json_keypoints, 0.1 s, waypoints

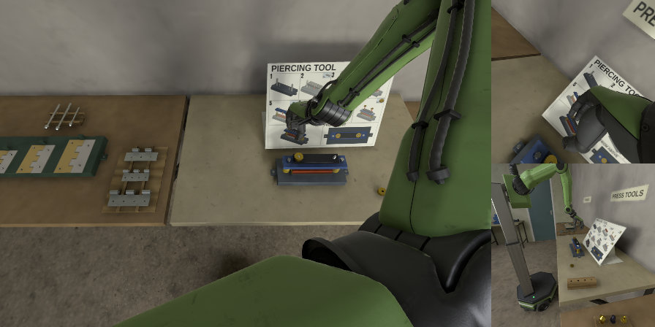R 481 -338 198, -2 -1 -100, 99 -15 -2, 40, tips 15 20 124, 24 74 125, 6 74 126, -10 40 66. Base. Camera 113 -26 763, 48 -19 -86, -37 -93 0
{"arm": {"points": [482.9, -337.0, 318.3, 451.2, -333.6, 198.8, 510.2, -342.6, 197.8], "thumb": [14.9, 19.7, 124.1], "index": [23.8, 74.4, 125.4], "middle": [6.5, 74.3, 125.7], "ring": [-9.8, 40.1, 66.0]}, "base": [0.0, 0.0, 0.000]}

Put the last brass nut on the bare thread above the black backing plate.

{"arm": {"points": [467.0, -353.9, 313.6, 435.1, -351.1, 194.2, 494.0, -359.6, 193.1], "thumb": [14.4, 19.7, 124.1], "index": [23.8, 74.5, 125.4], "middle": [6.5, 74.4, 125.6], "ring": [-9.9, 40.4, 65.4]}, "base": [0.2, 0.0, 0.001]}
